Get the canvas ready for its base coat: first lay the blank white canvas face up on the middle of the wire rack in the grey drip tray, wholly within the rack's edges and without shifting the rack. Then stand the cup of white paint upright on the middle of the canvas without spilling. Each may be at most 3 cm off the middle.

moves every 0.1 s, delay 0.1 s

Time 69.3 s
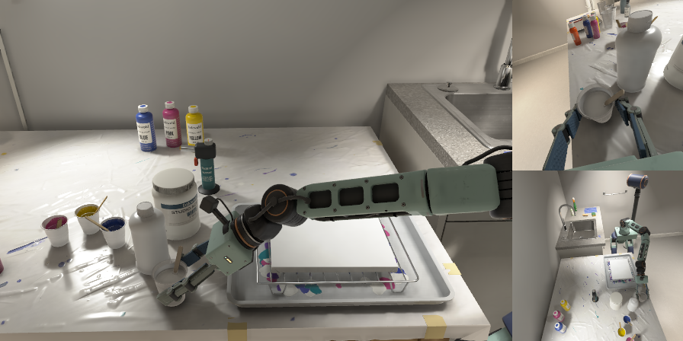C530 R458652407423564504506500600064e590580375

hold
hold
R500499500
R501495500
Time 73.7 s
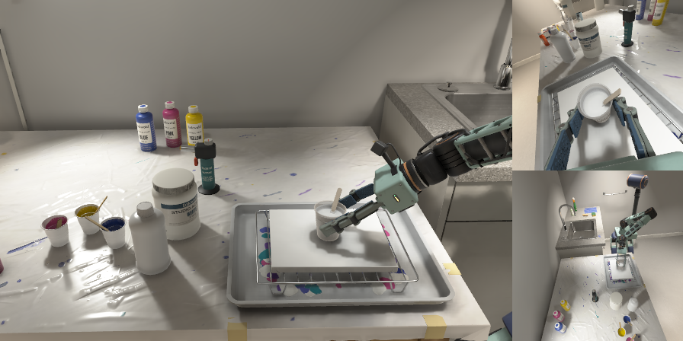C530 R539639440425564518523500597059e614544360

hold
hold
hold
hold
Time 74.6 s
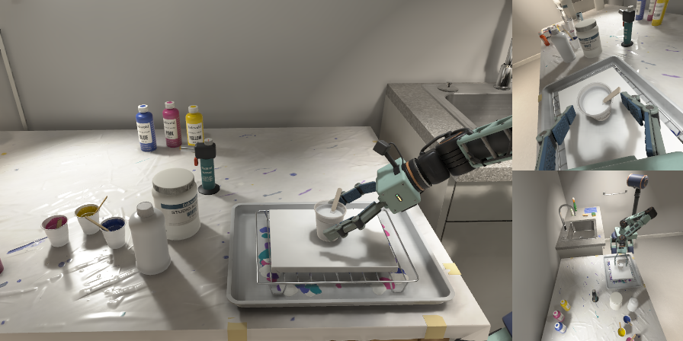C530 R540639440425564518523500597100e616542360

R517478496500500499500e525477499
R516474496500500498500e531473503
R512469496499500496500e539466510
R509466497498499494500e544464518
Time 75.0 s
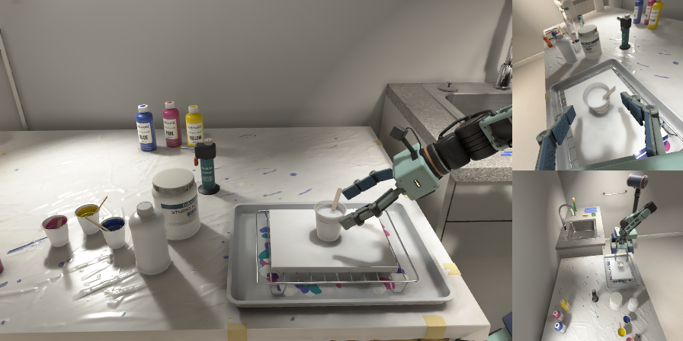C530 R548629438426565518524500597100e627532360

R506465499498500494500e544467521
R504467500499500494500e537476517
R502473500499500495500e523488506
R502481500499500496500e510497498
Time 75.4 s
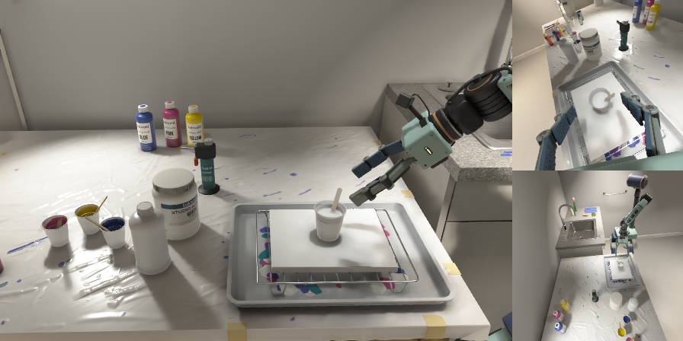C530 R551616437431571516523501597100e645519367

R501490499e503500496
R500497500500500499500e501500498
hold
hold
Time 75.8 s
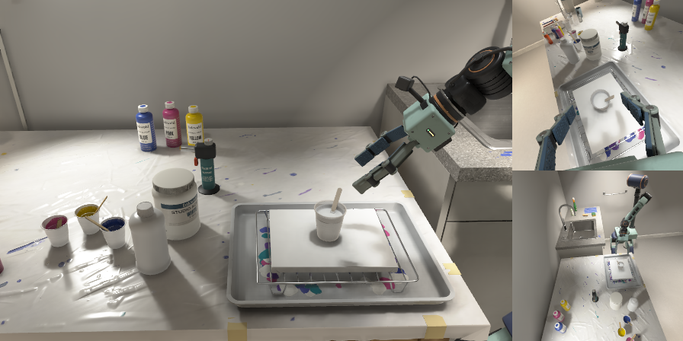C530 R552608437435574515523501597100e648518366

hold
hold
hold
hold
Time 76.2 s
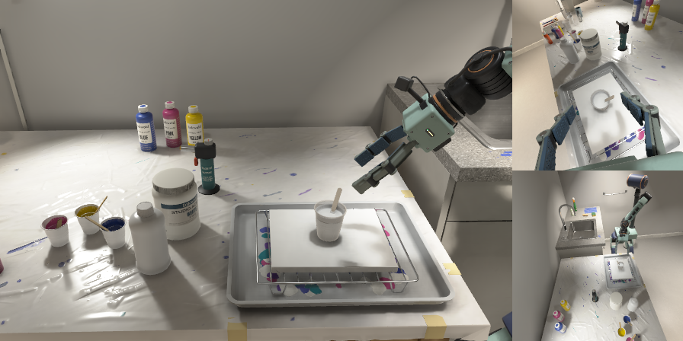C530 R551608437435574515523501597100e648518367

hold
hold
hold
hold
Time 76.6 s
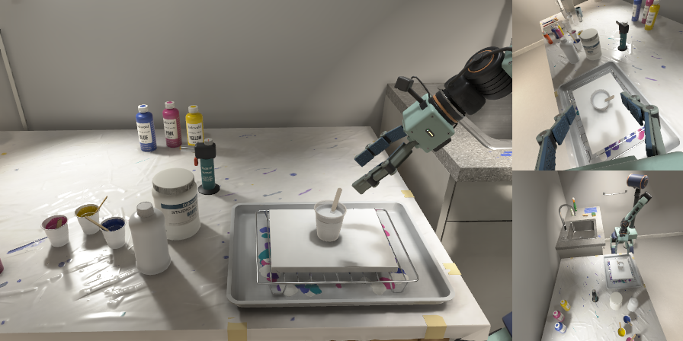C530 R551608437435574515523501597100e648518367

done
